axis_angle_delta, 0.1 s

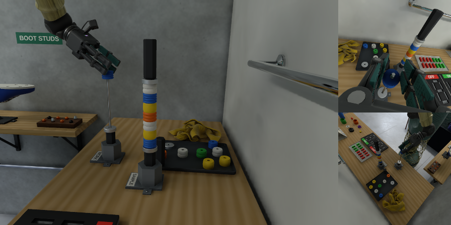R 622 -316 335, 43 -71 -56, -85 -52 1, 36. Base. Camera 301 -1048 404, 59 76 -28, 79 -61 2

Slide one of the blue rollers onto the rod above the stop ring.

position: 0.0 0.0 -4.9; rotation: 0.61 0.41 0.68 0.1; gripper: 2.6
base: 0.0 0.0 0.0
